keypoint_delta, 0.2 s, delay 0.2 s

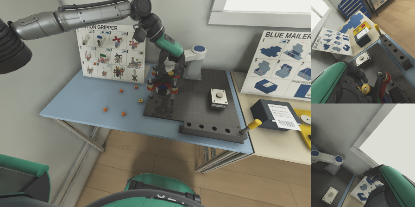R 289 -16 289, 1 100 0, 19 0 98, 96, tips 15 -12 123, 21 106 124, 4 106 125, -13 107 122, -28 104 102. L 52 290 379, -1 100 1, -99 -1 12, 28, tips 15 -25 124, 24 -69 125, 6 -68 126, -10 -41 59, -22 -41 53. Base. Head 11 45. Camera 482, -2 80 61, 100 3 0

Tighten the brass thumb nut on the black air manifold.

R501500500 L499500499515500468490499530t500500500i500500500m500500500r500501506l501502506 B500500500
